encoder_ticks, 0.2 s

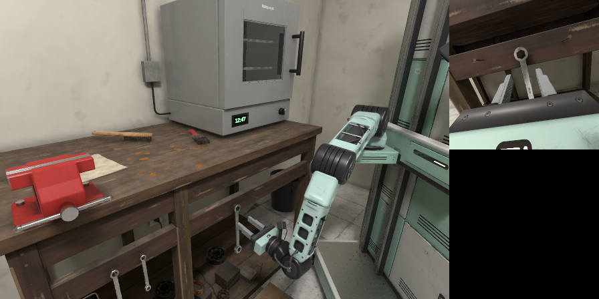R joints -52 94 -7 75 -83 94 -11, 704 75 521, 70 -70 16, -71 -71 0, 48. Torso joints 453. Camera 748 852 1090, 4 -94 -33, -100 -4 0
1459,3116,1972,2906,1100,3115,1918,48,453

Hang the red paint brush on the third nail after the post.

1449,3091,1971,2933,1105,3122,1919,75,453
